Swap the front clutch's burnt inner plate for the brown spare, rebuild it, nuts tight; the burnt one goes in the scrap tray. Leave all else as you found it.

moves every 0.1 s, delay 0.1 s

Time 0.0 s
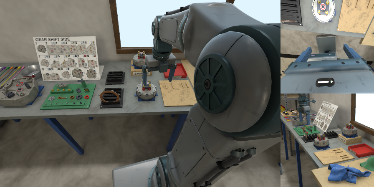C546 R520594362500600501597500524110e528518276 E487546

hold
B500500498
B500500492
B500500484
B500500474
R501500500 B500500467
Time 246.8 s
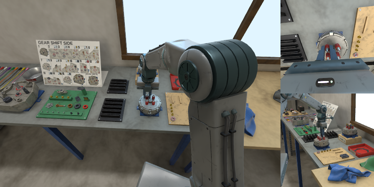C546 R509632373500600500600500495016e531532298 E521546

hold
hold
R500498500
R500491500
R500482500
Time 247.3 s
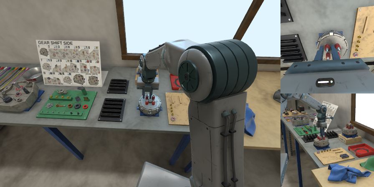C546 R509631373500600500600500495026e532532297 E521546

R501479500
R503481500
R513488502
R526493504500500500540
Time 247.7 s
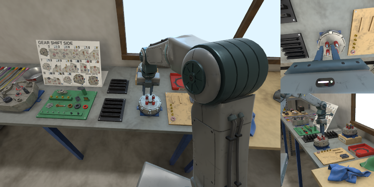C546 R510623373500600500600500495026e533530295 E521546

R541498505500500500540
R550499506500500500521
R554500507
R555500507
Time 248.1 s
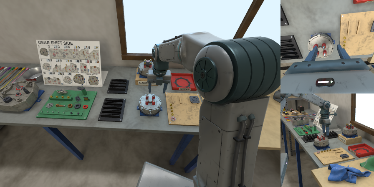C546 R529622375500600500600500495067e540529295 E521546

R554500507
R554500507
R555500507
R555500507e514505509
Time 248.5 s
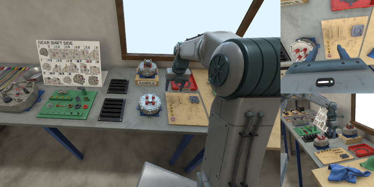C546 R552622378500600500600500495067e547530297 E521546

R554500507
R553503507
R550510506
R543519505
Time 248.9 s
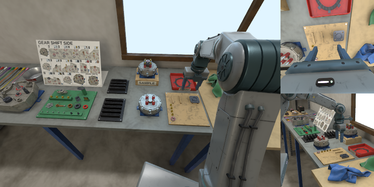C546 R575623381500600500600500495067e555534303 E521546

R526532503
R511541502
R502538500
R500527500
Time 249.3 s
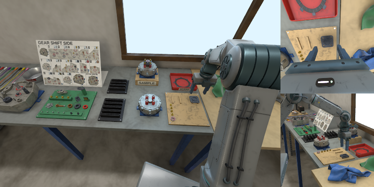C546 R585637382500600500600500495067e559539309 E521546

R500514500
hold
hold
hold
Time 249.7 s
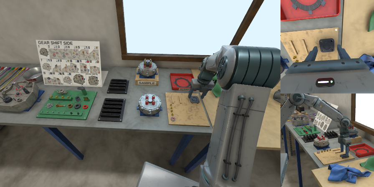C546 R585643382500600500600500495067e559540311 E521546

hold
R500506500
R500512500
R500514500
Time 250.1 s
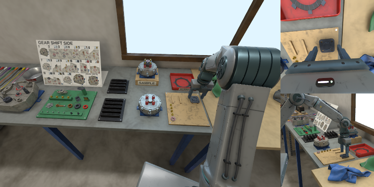C546 R585645382500600500600500495067e559541312 E521546

R500512499
R500508499
hold
hold
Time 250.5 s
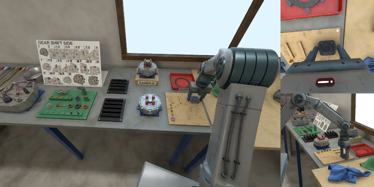C546 R585649382500600500600500495067e560542313 E521546

R500499500500500500460
R500500500500500500460
R500500500500500500460
R500500500500500500490
R500500500500500500490
R500500500500500500490
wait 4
R500490500
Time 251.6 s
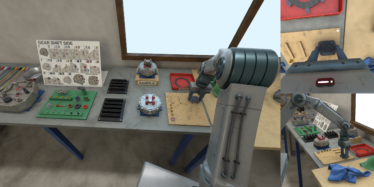C546 R585649382500600500600500495055e560542313 E521546

R500478500
R500464500
R498456500
R488455498
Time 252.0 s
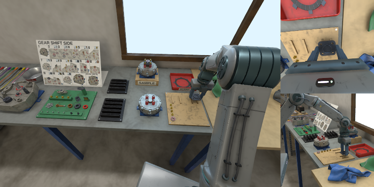C546 R585638382500600500600500495055e558538307 E521546

R476461495
R463475492
R455488490
R451496490
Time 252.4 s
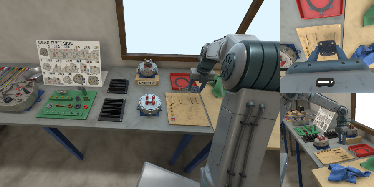C546 R573624380500600500600500495055e552532300 E521546

R450498490
R450499490
R449500490
R449500490
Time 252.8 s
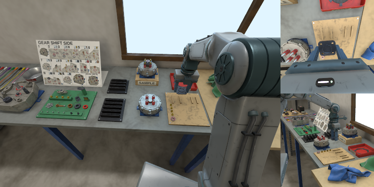C546 R551623376500600500600500495055e545529295 E521546

R450499490
R450500489
R451500489
R454500490
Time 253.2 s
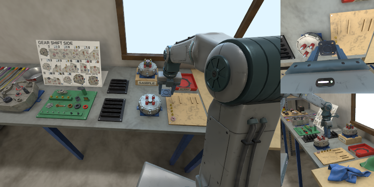C546 R529623371500600500600500495055e539528291 E521546

R459500492
R472502495
R485504497
hold
